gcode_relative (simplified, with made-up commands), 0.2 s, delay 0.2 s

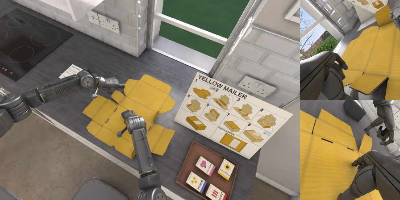R 546 12 9, 1 1 -100, 57 82 2, 63, tips 12 -13 101, 12 88 104, 5 37 63, -8 34 55, -18 33 50. L 663 146 52, 17 -15 -97, -72 65 -23, 31, tips 11 -10 91, 13 -69 91, 5 -37 63, -8 -34 56, -18 -33 50. Base. Camera 290 -220 844, 46 20 -87, 48 -88 5

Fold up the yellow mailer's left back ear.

T1 G91 G1 X-0.2 Y-0.5 Z0.1 A0.0 B0.0 C0.0 S66.3
T2 G91 G1 X1.0 Y-14.3 Z2.7 A-0.6 B-0.8 C0.1 S28.7
T2 M100 (thumb) 0.8 1.2 -0.4
